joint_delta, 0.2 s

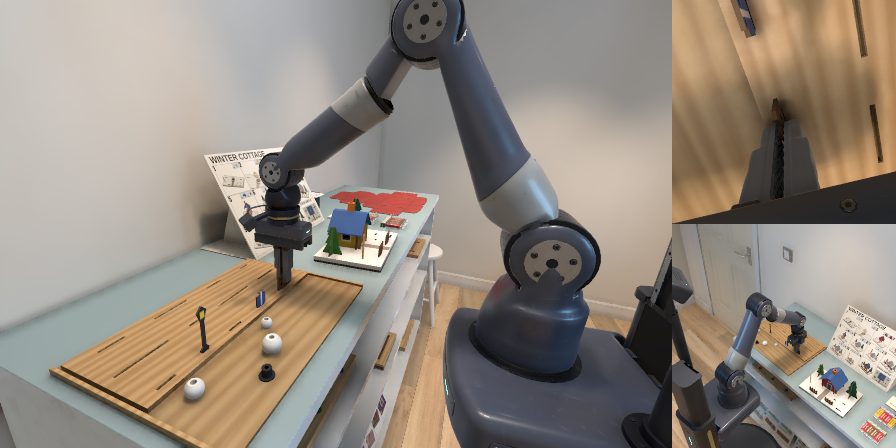R joints 7 38 88 0 54 90, 512 -56 41, 0 0 -100, 99 -13 0, 5. Torso joints 490. Base. Camera 244 523 356, 25 -92 -30, -96 -27 3

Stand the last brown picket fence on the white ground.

R500500499500501500496 B500500500
